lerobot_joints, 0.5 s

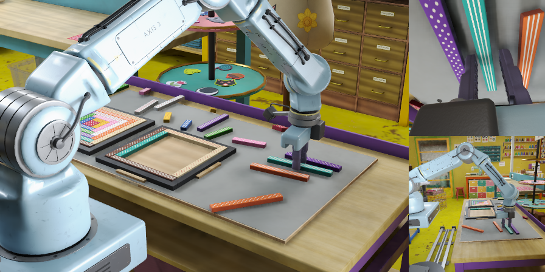R joints 3 61 -17 80 10 50 41, 655 -139 746, 0 0 -100, -99 -12 0, 25. Torso joints 476. Base. Camera -446 -706 1352, 73 55 -41, 60 -80 -1
{"j1.pos": 3.4, "j2.pos": 61.0, "j3.pos": -17.3, "j4.pos": 79.5, "j5.pos": 9.7, "j6.pos": 49.7, "j7.pos": 41.1, "grip.pos": 35, "t1.pos": 476.0, "forward.pos": 0.0, "left.pos": 0.0, "turn_left.pos": 0.0}

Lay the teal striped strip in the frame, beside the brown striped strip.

{"j1.pos": 3.4, "j2.pos": 61.0, "j3.pos": -17.2, "j4.pos": 79.7, "j5.pos": 9.8, "j6.pos": 49.5, "j7.pos": 41.1, "grip.pos": 0, "t1.pos": 476.0, "forward.pos": 0.0, "left.pos": 0.0, "turn_left.pos": 0.0}
